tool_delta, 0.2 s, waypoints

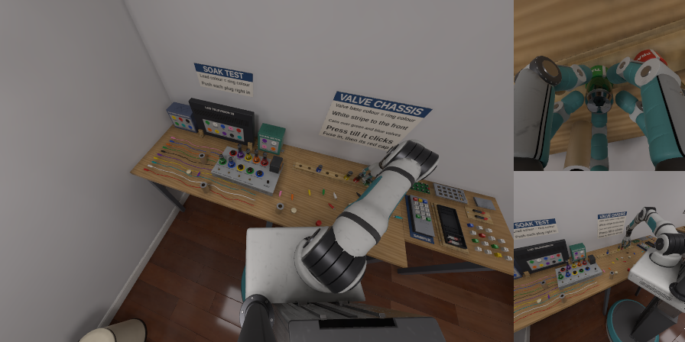R 673 894 515, 0 100 0, 4 0 100, 35, tips 0 -26 147, 24 -8 147, 15 21 147, -15 21 147, -24 -8 146. Base. Camera 952, 0 84 55, 100 0 0

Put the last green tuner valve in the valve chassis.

R500500500500500499475t500509500i490503500m495492500r505493500l508503500 B500500500
